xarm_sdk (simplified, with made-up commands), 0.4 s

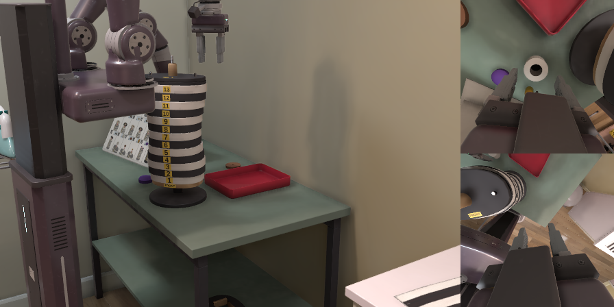R 311 -188 1190, 1 1 -100, 61 -79 0, 45. L 403 129 799, 6 -15 -99, -89 -46 1, 78. Base. Camera -551 -1479 1366, 56 78 -28, 81 -59 -1
right.set_servo_cartesian([310.6, -187.6, 1189.8, -179.9, -0.7, 37.9])
right.set_gripper_position(406)
left.set_servo_cartesian([403.2, 128.7, 799.1, 179.3, -9.5, -62.6])
left.set_gripper_position(705)
base.move(0.0, 0.0, 0.0)

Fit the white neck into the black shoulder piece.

right.set_servo_cartesian([310.4, -187.8, 1189.9, -180.0, -0.2, 37.9])
left.set_servo_cartesian([405.1, 127.2, 795.9, 179.6, -9.9, -63.1])
base.move(-0.1, 0.0, 0.0)
